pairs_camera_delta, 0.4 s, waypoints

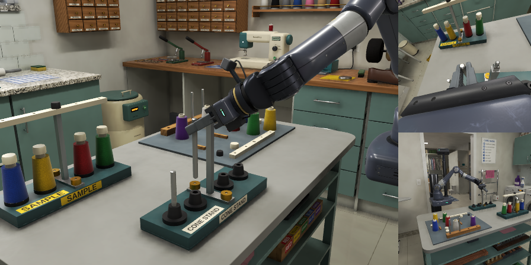R -13 -11 834, -77 42 49, 40 -28 87, 10. Base. Camera 1274, -1 -95 -31

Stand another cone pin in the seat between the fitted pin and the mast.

position x=+0 y=+46 z=+15 rotation rx=+0.1 ry=+0.1 rz=+0.0 grip=-10 | base forward=+0 left=+0 turn_left=+0.0
